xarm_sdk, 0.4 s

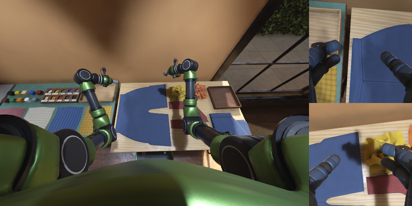R 684 -137 1085, 50 0 -86, 0 -100 0, 60, tips 0 -39 145, 12 38 146, -12 38 146. L 603 324 1084, 50 0 -86, 0 -100 0, 59, tips 0 39 146, 12 -38 147, -12 -38 147. Base. Head 0 62. Camera 99 1 1713, 47 0 -88, 0 -100 0
right.set_servo_cartesian([684.3, -136.6, 1085.5, -179.8, -30.1, 0.0])
right.set_gripper_position(404)
right.move_thumb(0.0, -39.0, 145.5)
right.move_index(11.5, 38.0, 146.5)
right.move_middle(-11.5, 38.0, 146.5)
left.set_servo_cartesian([602.6, 323.6, 1084.0, -179.9, -30.2, 0.0])
left.set_gripper_position(400)
left.move_thumb(0.0, 38.7, 145.6)
left.move_index(11.5, -37.8, 146.7)
left.move_middle(-11.5, -37.8, 146.7)
base.move(0.0, 0.0, 0.0)
head.move(-0.1, 62.0)

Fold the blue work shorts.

right.set_servo_cartesian([684.8, -136.4, 1042.3, -179.8, -30.1, 0.0])
right.set_gripper_position(403)
right.move_thumb(0.0, -39.1, 145.0)
right.move_index(11.5, 37.2, 146.6)
right.move_middle(-11.5, 37.2, 146.6)
left.set_servo_cartesian([602.8, 323.7, 1041.4, -179.8, -30.1, 0.0])
left.set_gripper_position(401)
left.move_thumb(0.0, 38.9, 145.6)
left.move_index(11.5, -37.8, 146.8)
left.move_middle(-11.5, -37.8, 146.8)
base.move(0.0, -0.2, 0.0)
